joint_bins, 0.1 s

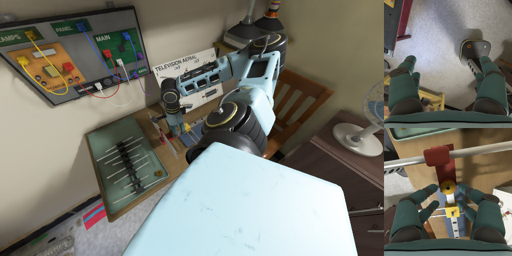R joints 50 103 -72 131 83 -69 69, 307 -390 907, 0 0 -100, 78 -63 0, 36, tips 19 -26 131, 19 27 131, -19 26 131, -19 -26 131. L joints -67 77 94 122 100 -115 111, 304 439 1112, 0 0 -100, 0 -100 0, 112, tips 19 66 131, 19 -66 131, -19 -66 131, -19 66 131. Torso joints 722. Base. Head -66 52. Camera 82 -69 1416, 25 -56 -79, -91 -41 0

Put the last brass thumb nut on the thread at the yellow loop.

129 129 129 129 130 126 128 82 128 128 128 128 128 128 128 128 128 128 128 128 128 128 128 128 128 128 128 255 128 128 128 128 128 128 128 128 128 128 128 128 128 128 128 128 128 128
